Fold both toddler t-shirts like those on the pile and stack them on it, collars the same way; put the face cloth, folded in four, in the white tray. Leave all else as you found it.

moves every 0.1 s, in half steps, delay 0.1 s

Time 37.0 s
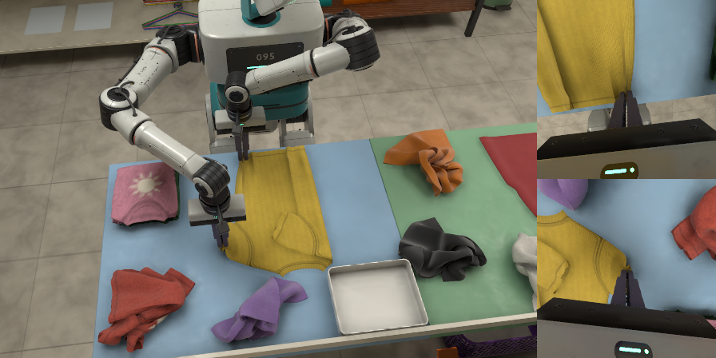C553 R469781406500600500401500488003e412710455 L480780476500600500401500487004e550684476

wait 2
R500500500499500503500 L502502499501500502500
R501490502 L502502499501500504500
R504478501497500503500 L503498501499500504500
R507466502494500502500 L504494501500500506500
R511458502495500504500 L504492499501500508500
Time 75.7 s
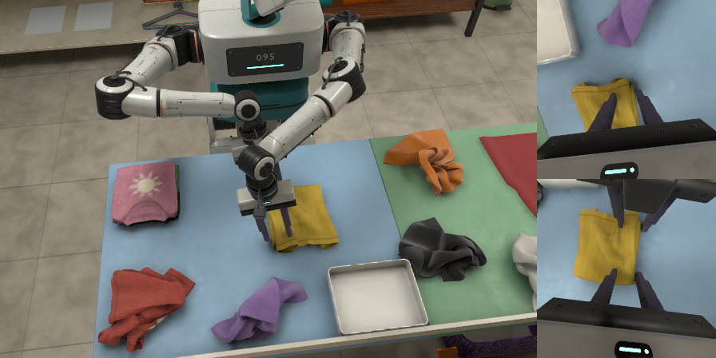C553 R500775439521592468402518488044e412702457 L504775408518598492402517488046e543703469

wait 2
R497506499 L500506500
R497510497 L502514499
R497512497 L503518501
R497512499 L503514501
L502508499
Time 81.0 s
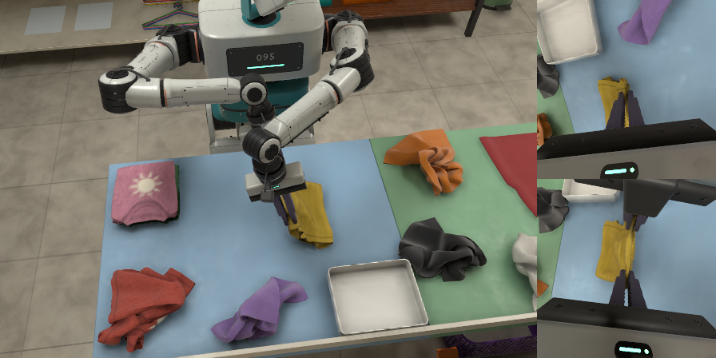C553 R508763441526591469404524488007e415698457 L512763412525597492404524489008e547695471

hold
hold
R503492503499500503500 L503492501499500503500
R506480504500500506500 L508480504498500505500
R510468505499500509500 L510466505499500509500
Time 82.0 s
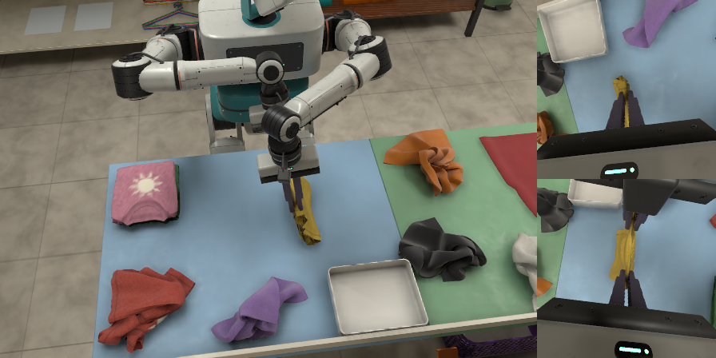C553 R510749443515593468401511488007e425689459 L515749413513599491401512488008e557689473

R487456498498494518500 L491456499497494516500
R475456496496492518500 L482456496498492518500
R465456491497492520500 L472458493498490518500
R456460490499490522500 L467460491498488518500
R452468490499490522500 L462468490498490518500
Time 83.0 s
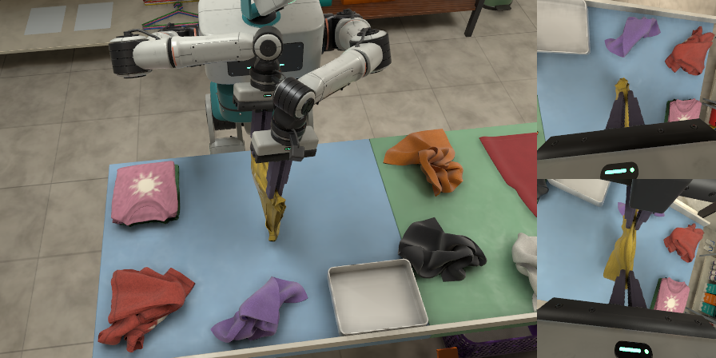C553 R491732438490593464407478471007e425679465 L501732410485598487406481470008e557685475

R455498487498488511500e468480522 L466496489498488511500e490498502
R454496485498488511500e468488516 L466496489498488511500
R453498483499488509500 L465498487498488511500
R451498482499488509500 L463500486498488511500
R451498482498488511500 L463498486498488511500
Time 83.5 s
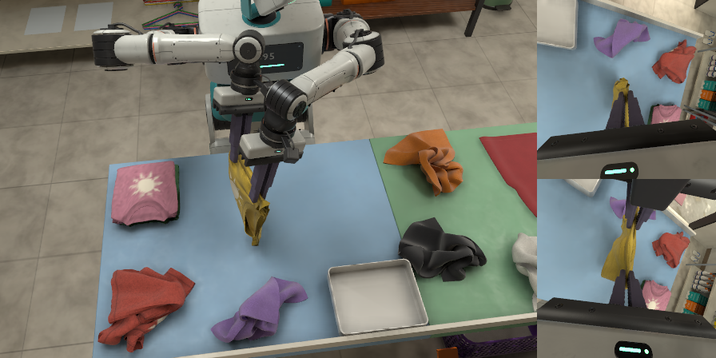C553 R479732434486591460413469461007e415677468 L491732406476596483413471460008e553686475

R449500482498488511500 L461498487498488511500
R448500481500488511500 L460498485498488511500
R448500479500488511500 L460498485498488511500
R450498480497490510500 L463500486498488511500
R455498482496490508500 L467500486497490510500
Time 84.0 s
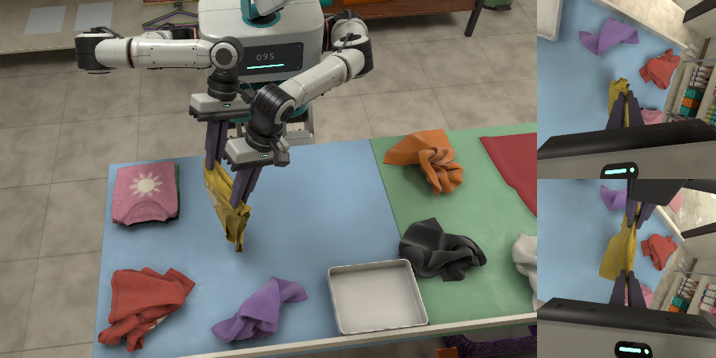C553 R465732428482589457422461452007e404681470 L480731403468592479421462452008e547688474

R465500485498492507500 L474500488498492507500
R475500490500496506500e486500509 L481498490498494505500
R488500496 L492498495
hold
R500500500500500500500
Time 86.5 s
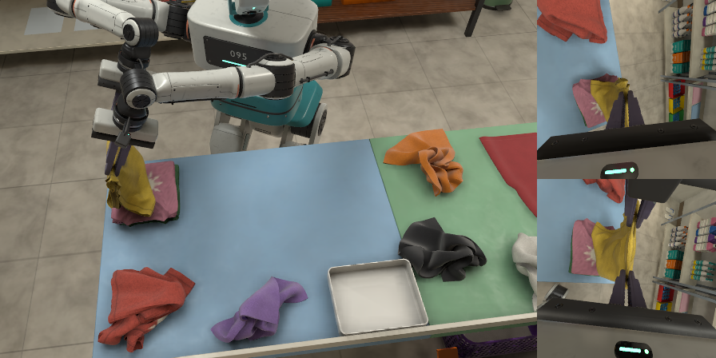C553 R404731456462587469410457489007e374682526 L408732426458591495410458489008e503689458

hold
hold
hold
R500500500 L500500500
hold
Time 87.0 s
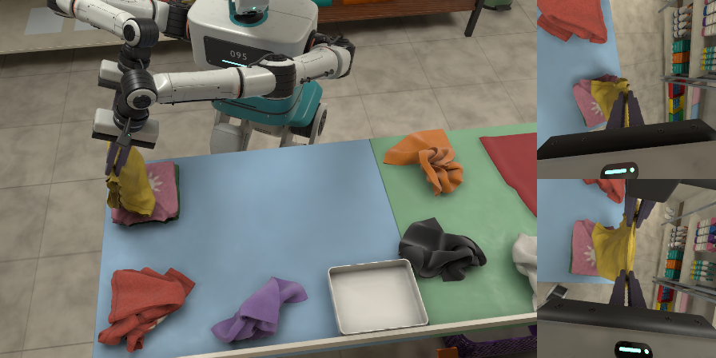C553 R404731456462587470410457489007e374682526 L408732426458591495410458489008e503690458

hold
hold
hold
hold
hold
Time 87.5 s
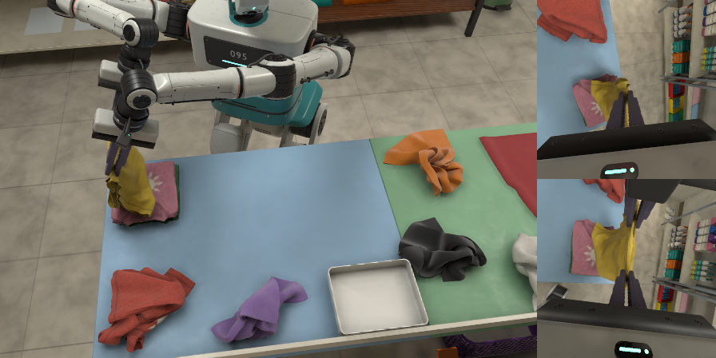C553 R404731456462587470410457489007e374682526 L408732426458591495410458489008e503690458

hold
hold
hold
hold
hold
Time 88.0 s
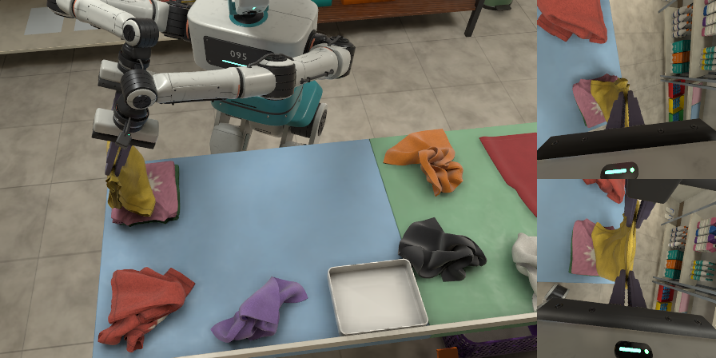C553 R404731456462587470410457489007e374682526 L408732426458591495410458489008e503690458

hold
hold
hold
R492500501499500504500 L491500499499500504500
R480500499500500511500 L480500499500500511500
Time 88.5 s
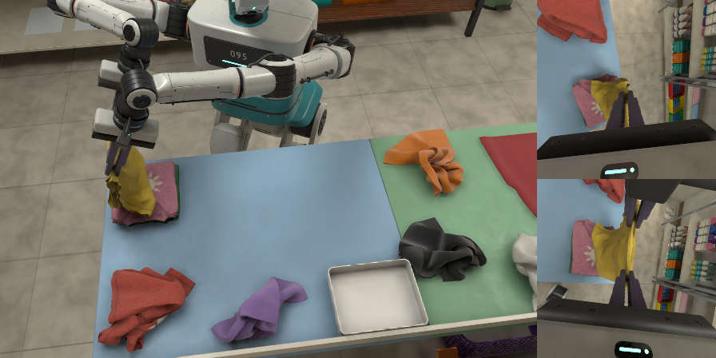C553 R404731456462587469410457489007e374682526 L407732426458590495410457489008e503690458

R470500498500502517500 L470500498500502517500
R463500498499502522500e508486504 L463500497499502522500
R454500497500502523500e512476510 L454500496501502525500
R450500497501502525500e511480507 L449498495499502528500
R449502495499502526500e510484505 L449502493499502528500
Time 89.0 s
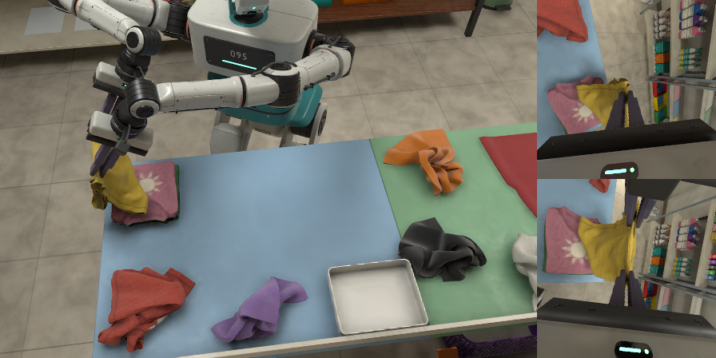C553 R392732455444577470421439490007e375679527 L396732425440579495421439490008e505694454

R451504494499500526500e509484507 L450504493499502526500
R454506496497500522500e504492505 L455506493497500522500
R458508496498500518500e499500503 L458508496497500520500
R467510497499500515500 L467508497497500516500
R478508497498500511500 L478506497498500511500
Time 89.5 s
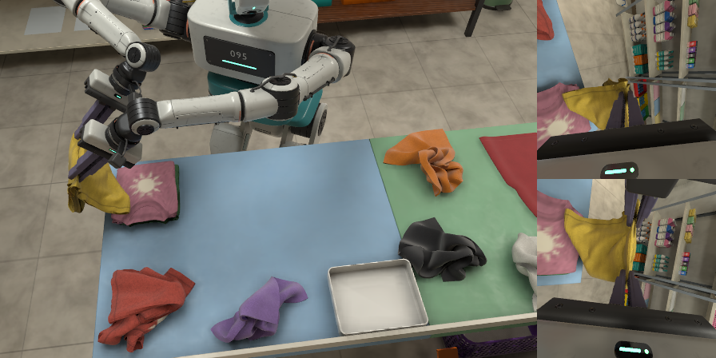C553 R380734453431565469434425491006e376677528 L384734424425566495434425492008e505700452

R489504500 L489502498
hold
hold
hold
hold
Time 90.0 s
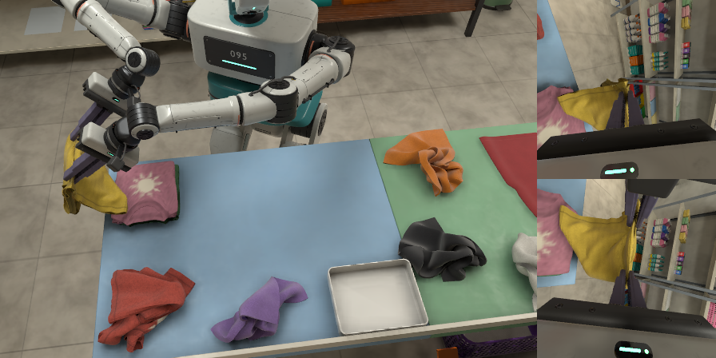C553 R379734453429563468436424492006e376678528 L383734423424564494436424492008e504701452

hold
hold
hold
hold
hold
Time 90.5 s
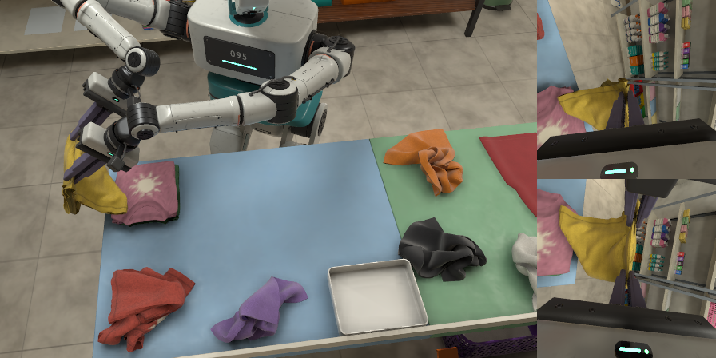C553 R379734453429563468436424492006e376678528 L383734423424564494436424492008e504701452

hold
hold
hold
R504500501 L506500500
R511500502 L513500502
R520500503 L520500501
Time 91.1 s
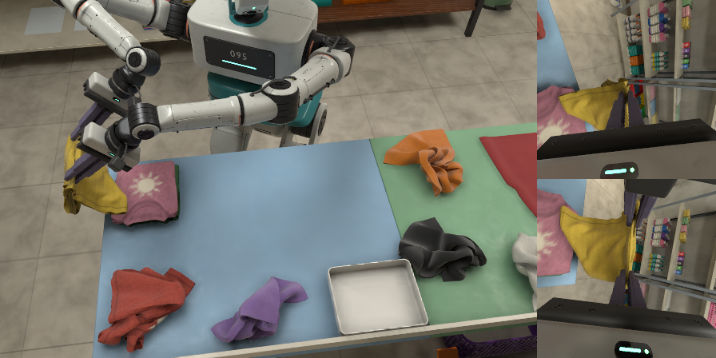C553 R380734453429563468436424492006e376678528 L384734423424564494436424492008e505701452

R525500504 L524500502
R529502504 L529500502
R531502504 L531502504
R531504504 L531502504
R531504504e527482486 L531504504
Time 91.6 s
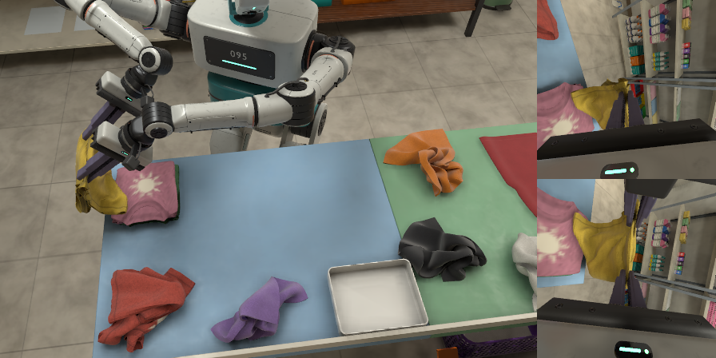C553 R387734454429563468436424492006e379676525 L391735424424564494436423492008e514699448

R531506504e535472490 L531506504
R530506506e530480489 L531506504
R529510504 L529510504
R529514504 L529514504
R529516504 L529514502
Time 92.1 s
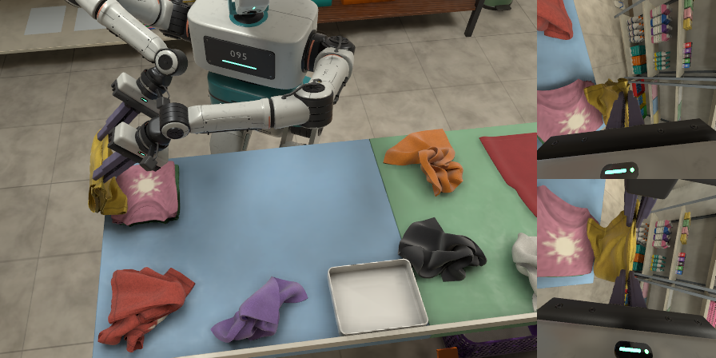C553 R396737455429563468436424492006e386672521 L399737426424564494436423492008e524697445

R529516502 L529514502
R527516503501502502500 L529516502501500502500
R525516504501502504500 L527516503501500504500
R525516504499500504500e529494481 L524518502499500504500
R522516503e531488486 L520516503
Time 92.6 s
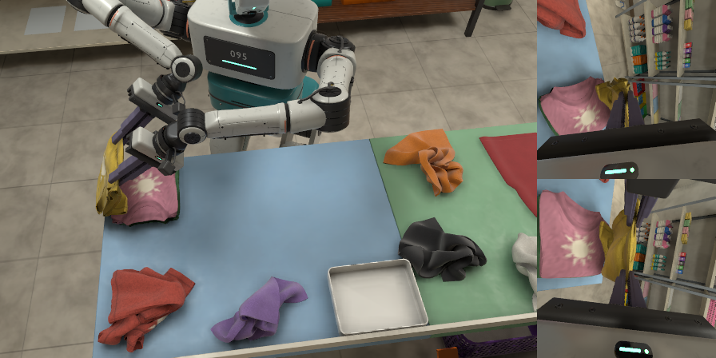C553 R403741456428562469437423492006e392672515 L407741426422563494438422492008e533698442

R516512503501500502500e529488492 L516512503
R510510503501500502500e524490496 L511508502501500502500
L506506500
hold
R500500500
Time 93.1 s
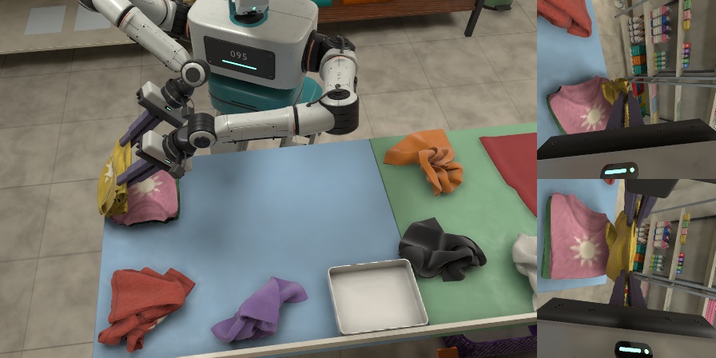C553 R406744457427560468439421493006e398669513 L410744427421562494439421492008e537699441

L500498500
hold
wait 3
R504502501501500502500 L504504501
R511508502 L511508500499500503500
R518512502499500504500 L517512500499500504500
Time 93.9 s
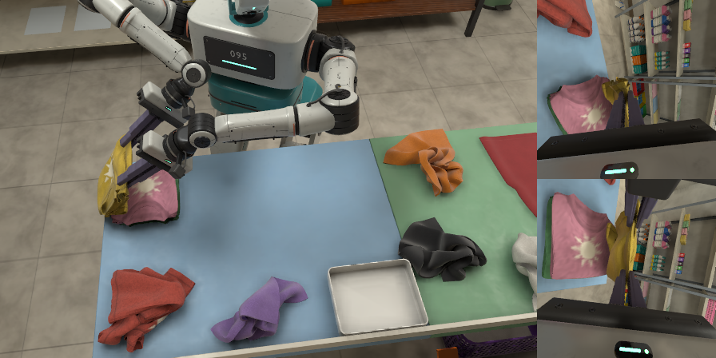C553 R407744457427560468439421492006e399669512 L411744427421561494439421492008e538699441

R520516503 L520516503499500504500e525502497
R523520504499500504500 L524520502499500504500e527502499
R525522504500500506500 L524522502499500504500e529506498
R524522502500500506500 L527522503499500504500e531510497
R524524502499502504500 L525522504500500506500e529510498
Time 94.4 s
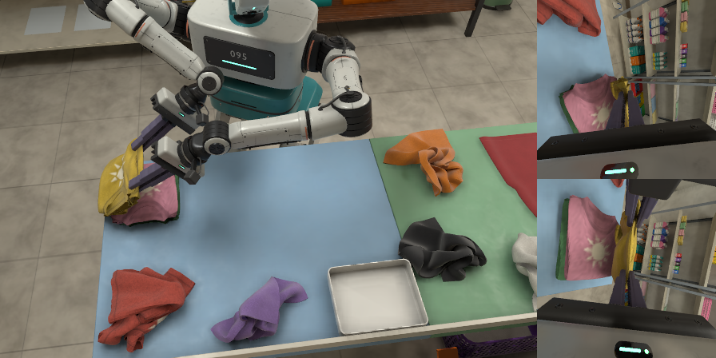C553 R414750457424556468443418493006e407671505 L418750428419558493443418493008e546701441

R523526504499502504500 L522526503500500506500e527510499
R523526504500500506500 L522528503499500504500
R522526503500500506500e547504483 L523526504499502504500
R522526503498500505500e557496488 L522526503498502507500
R520526503498500505500e550504486 L522528501498500507500
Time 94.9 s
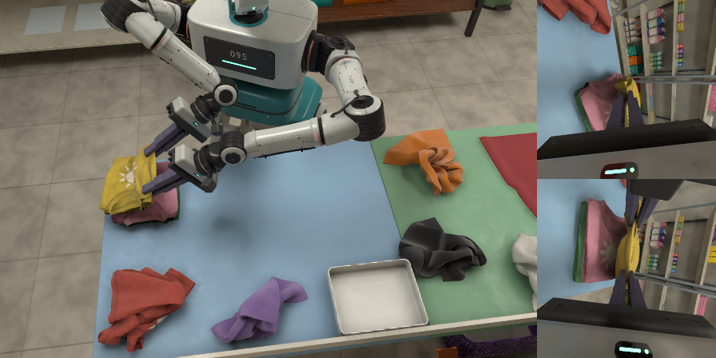C553 R419756458421552468447416493006e416674500 L423756428416554493447416493008e552703440

R520528503499500504500 L520528501499500504500
R518530502502500506500 L520530501499500504500
R518530502500500506500 L518528502500500506500
R518528502499500504500 L517526505500500506500
R514524503499500504500e517528481 L515524501
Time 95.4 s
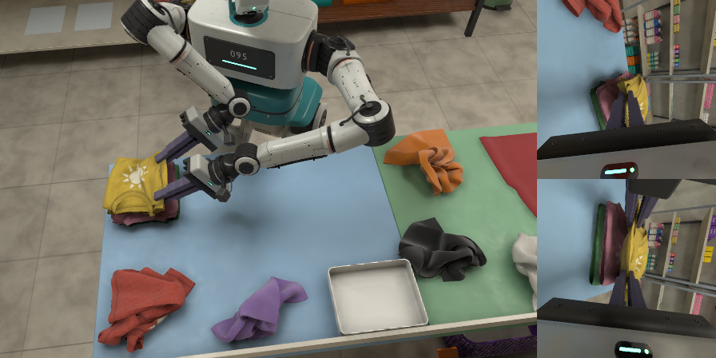C553 R425764459418548467451413494006e428678495 L428764429413549493451413494008e558707440

R510518503e509526484 L511520500499500503500
R509514501 L507514502499500503500
L504506501
R501502502501500502500
R500502500
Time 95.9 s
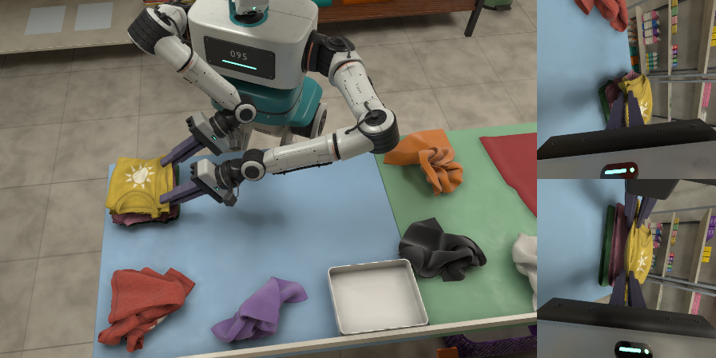C553 R427768459418546467453412494006e431683492 L431768429412547493453412495008e561713440

R500500500500500500500
R500500500
hold
R502502499e496508495 L503500497
R506502498e493514492 L505502496
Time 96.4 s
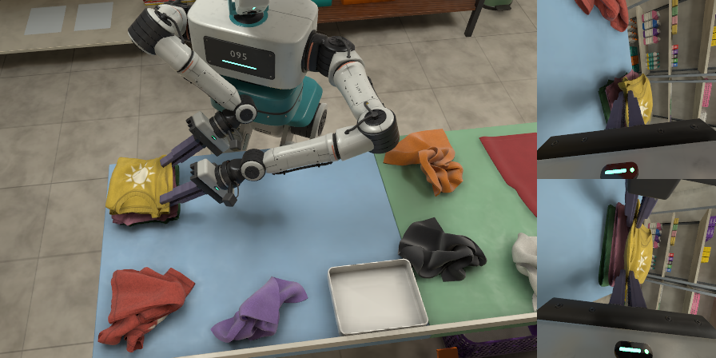C553 R427768459417546467453412494006e431683491 L431768429412547493453412494008e561713440

R509504497 L507504495
R509506495 L511506496
R509506495e500512494 L511506496
R507504495e493514492 L507504495
Re494510496
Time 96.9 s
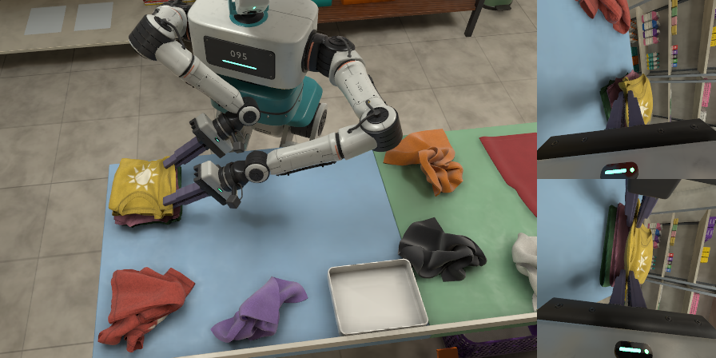C553 R429768458417545467454412494006e431686490 L433768428412547493454412495008e563712441

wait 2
R500502500
R502502499500500500504 L502502499500500500503
R502500499 L502500499
R504496501500500500515 L504496501500500500514e501490502
R504496501 L504496501e501488502
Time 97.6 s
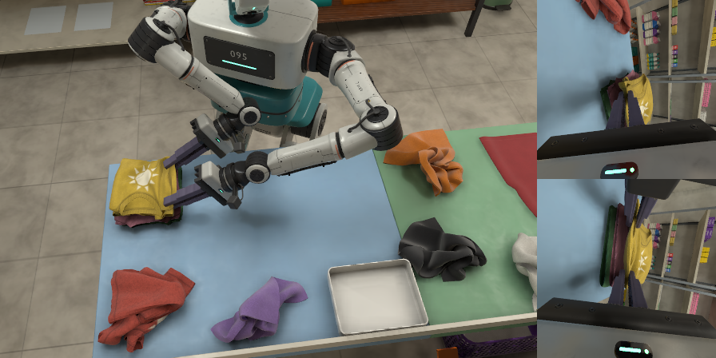C553 R429768458417545467454411495018e431687489 L433768428412546493454411495019e563710441

R506498500 L504498501e505490502
L504498501e501492502
hold
hold
hold
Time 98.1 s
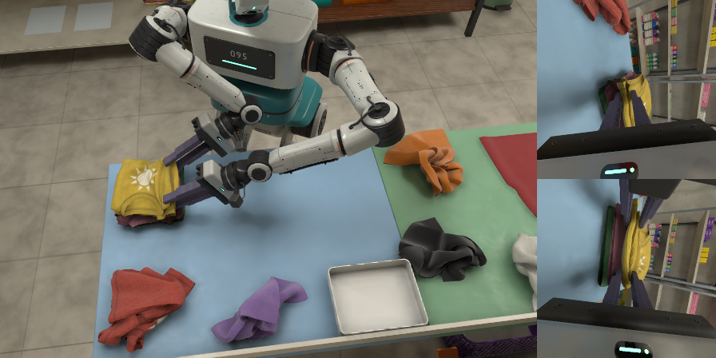C553 R430767458417545467454411494021e431687489 L434767428412547493454412495021e563709441

R507502502e497506497 L507500502
R516500503501500497500e496512495 L514500503
R524500502e502512495 L522498503501500497500e521496505
R529498502499500498500e505518490 L529496502e529502509
R534494505499500498500e502526487 L532494505e536510510
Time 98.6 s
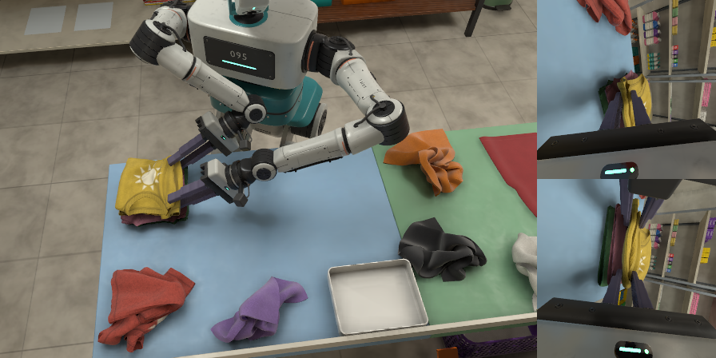C553 R434767459417546467453412494021e431689489 L438767429412548493453412494022e566708442

R534492505501500496500e500526487 L534492505501500497500e539514513
R531488504500500494500e501512496 L533488503502500493500e535504513
R530482502501500491500e501498502 L530484502501500491500e526494512
R528478501500500489500e498488505 L526480501500500489500
R521478499500500489500e502476510 L522478501500500489500
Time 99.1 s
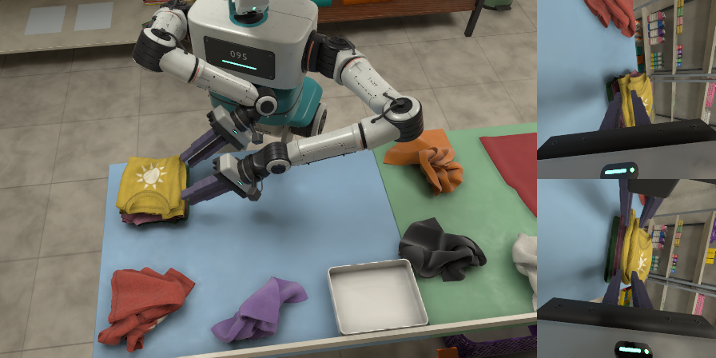C553 R443763460421551468448415493021e431693487 L447764430415552493448415494022e575709445

R515482499501500491500e502476510 L515480501501500491500
R511486500 L511486500502500493500
R506492498501500497500 L506494500
hold
R500500500
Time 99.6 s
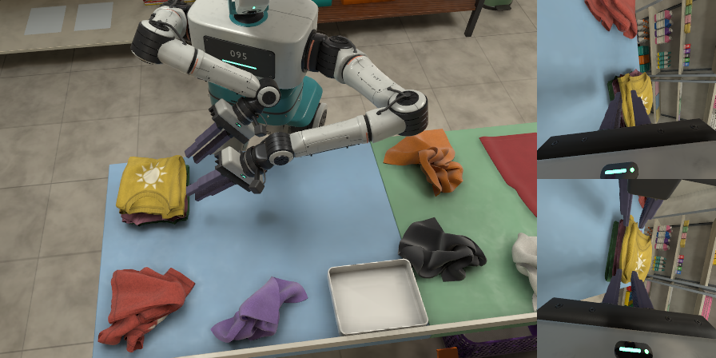C553 R446760459424556468443418493021e431688488 L450760430418558493443418493022e578706447

hold
R500500500500500500503 L500498500
R497494499501500496500e490488508 L506492498501500496500
R493484498502502489505e476474515 L516486496500500489500
R489476500504502482500e460460523 L528478496500498483500
R484472497506504475503e446454532 L539472496501496478500
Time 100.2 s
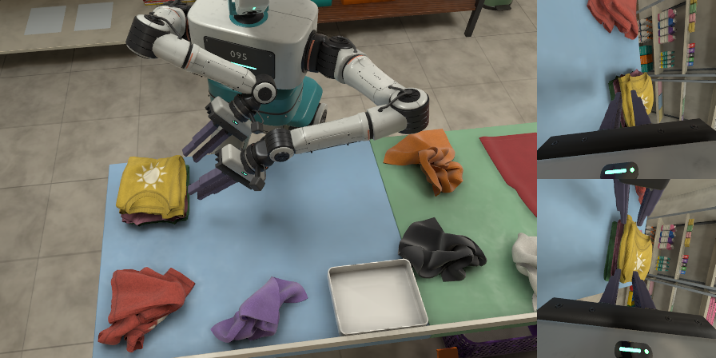C553 R445757459428563470436423492026e426683492 L454757429423563493437423492022e579703448

R477474496507504472500e435456538 L550470497501498474500
R472480493508504469500e426464542 L556472495502498470500
R466488493509504467500e414484538 L561474493501498468500
R457496492511504466500e405506532 L567478492503500467500
R450502491512504468500 L574482492505500466500
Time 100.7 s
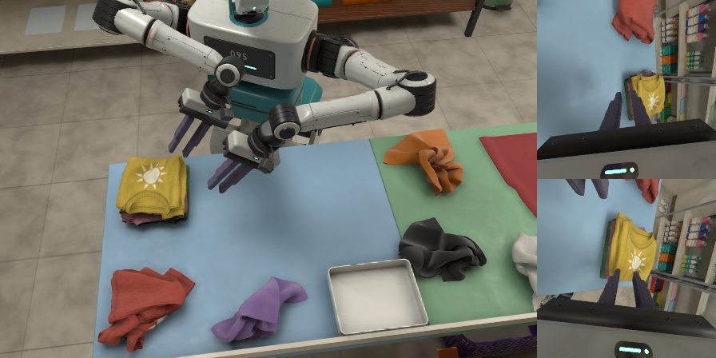C553 R438752458447581477418443490029e410676500 L468750428441580492421440490022e580696452

R445500488510504469500 L578484491505500466500
R445500488510504469500 L578486493505500466500
R447500489510504469500 L578490497504500464500
R452504492512502470500 L578498504504500464500
R459506492513502472500 L577500506504500464500e493476509
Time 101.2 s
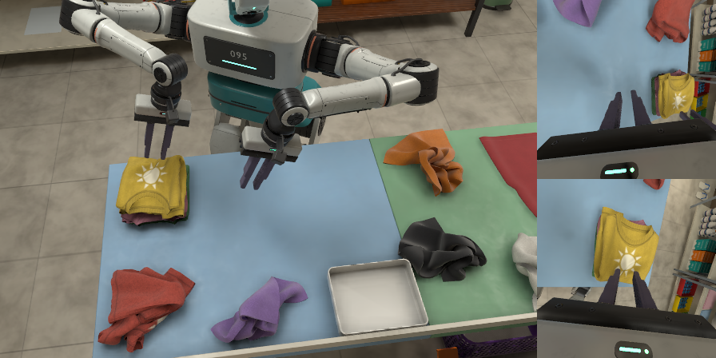C553 R423752455474596488405472488029e385684510 L489746427468595496406468488022e581690455

R465514491511502472500 L577502508504500464500e491474510
R468520495511502472500 L576502509504500464500
R475526496511500477500 L569502507504500471500
R486530497507500485500 L560500506503500478500
R495534498504500492500 L546502504
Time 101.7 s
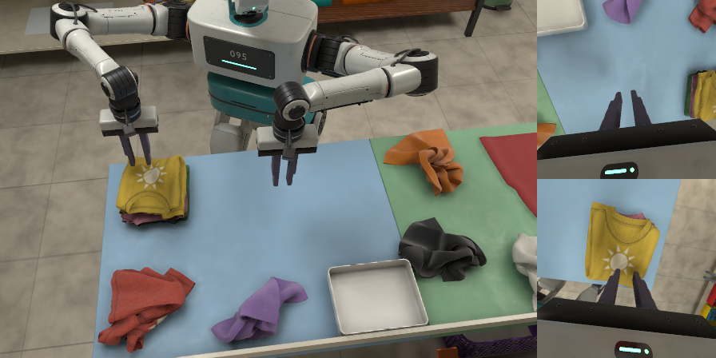C553 R415758453498600499401498487029e374694515 L509746429496600500401496488022e580686457

R497534499 L529502504
R498522501 L516500503
L504500501
hold
hold
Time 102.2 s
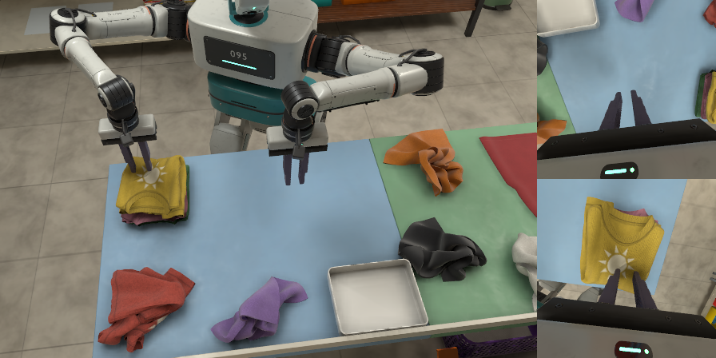C553 R414763453500600500401500487029e372698515 L514746429499600500401499488022e584687459

hold
R500500500
R500502500
R500506500
R500508500
R500508500
R500508500
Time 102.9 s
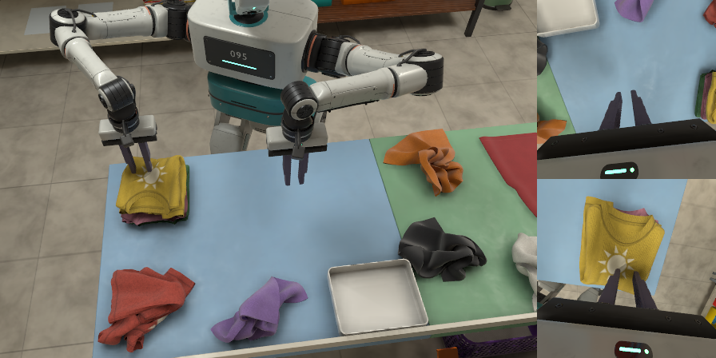C553 R414764453500600500401500487029e372698515 L514746429499600500401500488022e583687458

R500510500
R500510500
R500510500
R500510500
R500508500
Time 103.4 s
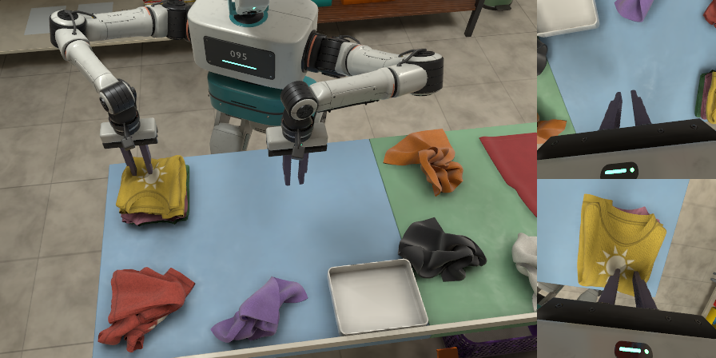C553 R414767453500600500401500487029e372700515 L514746429499600500401500488022e583687458

R500508500
R500510500
R500510500
R500510500
R500500500
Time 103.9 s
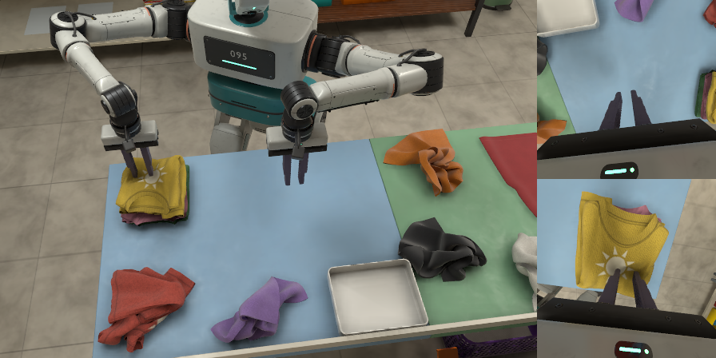C553 R414769453500600500401500487029e371700515 L514746429499600500401499488022e583687458

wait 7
R500504500
hold
R500504500
R498504501
R494504500
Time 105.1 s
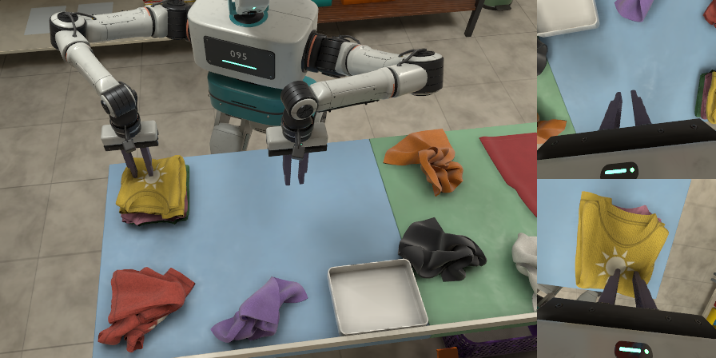C553 R414769453500600500401500487029e371700515 L514746429499600500401499488022e583687458

R491504499
R489504500
R487504500
R487504500
R487506500
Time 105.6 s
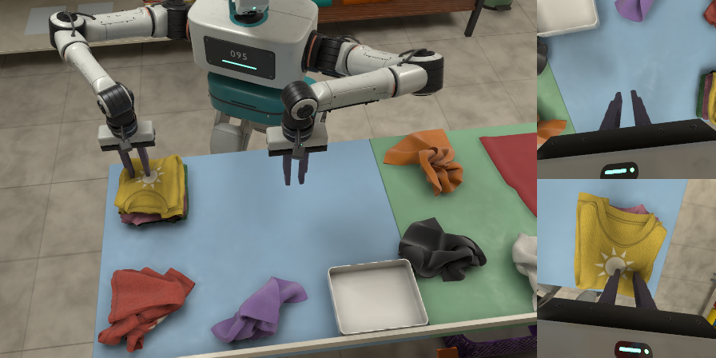C553 R412769453500600500401500487029e371701516 L514746429499600500401499488022e583687458

R487504500
R487504500
R487506500
R490504502
R494504502
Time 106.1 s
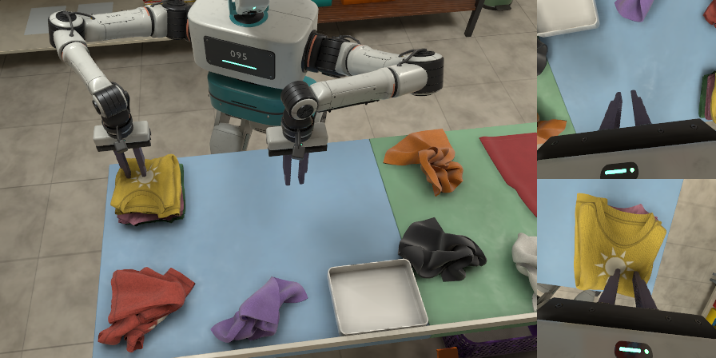C553 R410769453500600500401500487029e370701517 L514746430499600500401499488022e583687458

hold
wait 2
R498488501
R498474501
R499460498501502502500
R501448496
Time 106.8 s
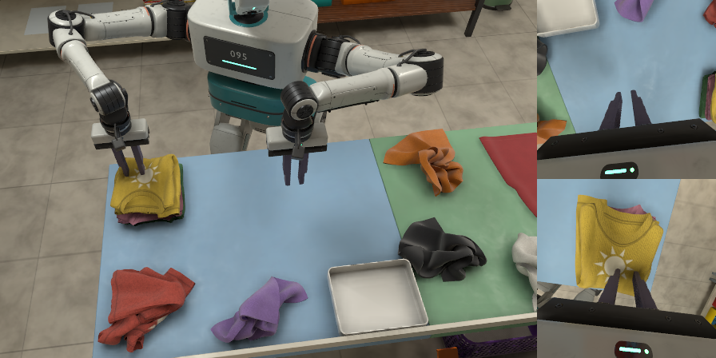C553 R409766453500600500401500487029e370700517 L514746429499600500401500488022e583687458

R507440489496500499500
R514440480493500498500
R523448470491500499500
R531458463491500499500
R528470466494500500500
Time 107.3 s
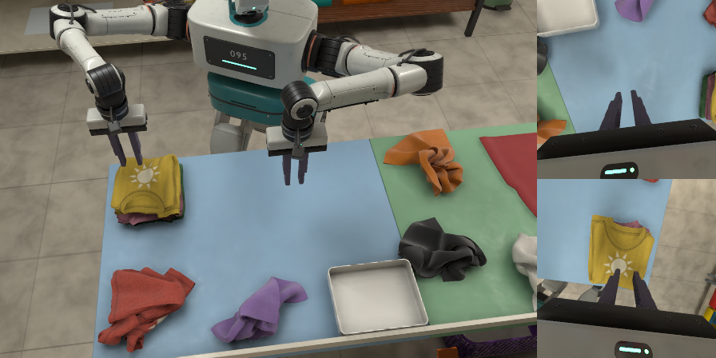C553 R412751448500600495401500488029e373695515 L514746429500600500401500488022e583687458

R522480473496500499500e522484484
R512490485
hold
hold
B500500501
B500500508
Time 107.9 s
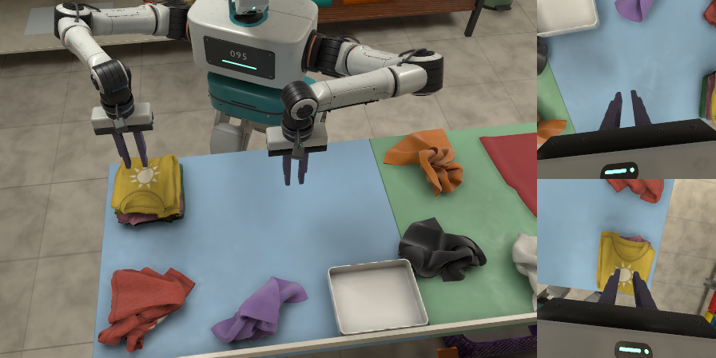C553 R417746443501600492401500488029e378692512 L514746429500600500401500488022e583687458

B500500521
R502500499 L502500499 B500500536
R504500499 B500500550
L503500501 B500500560
R502500499 B500500567
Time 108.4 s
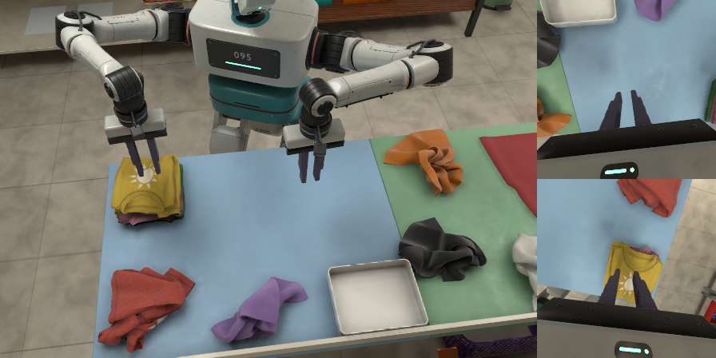C553 R428746436502600492402500478029e382692500 L526746432500600500403500478022e592687468

R502500499 B500500570
B500500571
B500500567
B500500560
L500500500 B500500550
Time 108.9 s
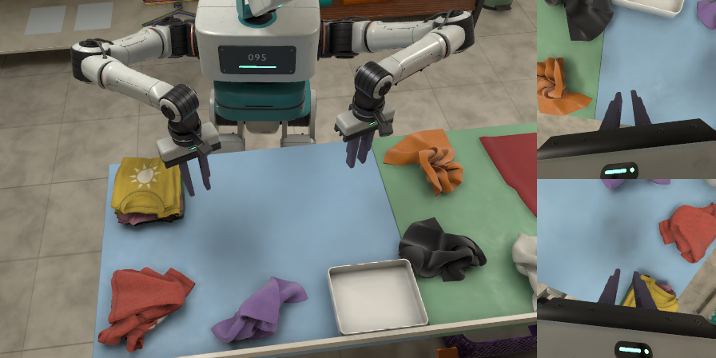C553 R460746423503600493411500453029e399692473 L556746445499600500412499453022e610687497

R497500499 B500500538
B500500523
L497500499 B500500509
R496500501
L497500499
